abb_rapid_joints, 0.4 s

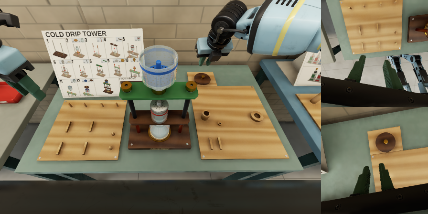R joints 122 28 -107 76 -96 64 -134, 669 -181 188, 35 2 -94, 9 -100 1, 21. L joints 142 66 -104 120 104 -94 33, 416 321 294, 1 0 -100, -33 -94 0, 39. Torso joints 422. Base. Head 0 55. Camera 178 0 571, 57 0 -82, 0 -100 0
T_ROB_R: MoveAbsJ [122.4,28.2,-106.7,76.4,-96.0,64.1,-133.7], vmax, fine, tool0;
T_ROB_R: g_MoveTo 20.7;
T_ROB_L: MoveAbsJ [142.4,66.5,-104.4,119.7,104.1,-93.8,33.0], vmax, fine, tool0;
T_ROB_L: g_MoveTo 39.5;
Set_torso [421.6];
Set_base [0.0,0.0,0.0];
Set_head [-0.1,55.0];

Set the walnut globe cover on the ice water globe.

T_ROB_R: MoveAbsJ [112.9,25.3,-107.0,61.1,-99.2,53.9,-138.7], vmax, fine, tool0;
Set_base [0.2,0.0,0.0];
